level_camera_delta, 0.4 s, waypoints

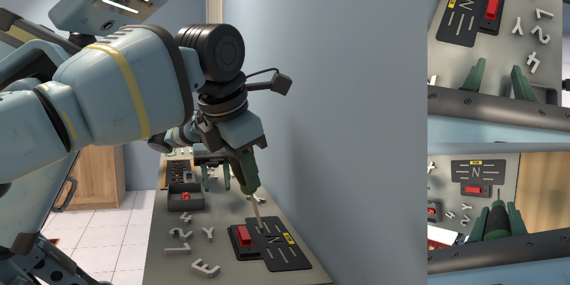R 50 172 526, 27 90 34, 40 22 -89, 29. L 5 311 864, 9 71 -70, -99 2 -11, 44. Base. Camera 381, 0 22 98, 100 1 0

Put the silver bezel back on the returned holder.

R500500500500500500471 L467500595499501500505 B500500500
